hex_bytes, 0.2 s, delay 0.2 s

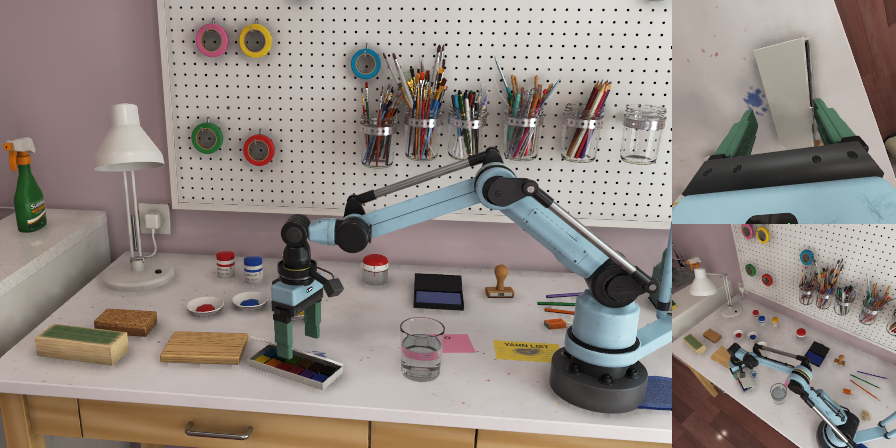R -66 600 1132, 1 100 1, -52 1 -86, 79. Camera 1455, 0 31 95, 100 0 0

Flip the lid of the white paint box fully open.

7FD78678496D7F9805283
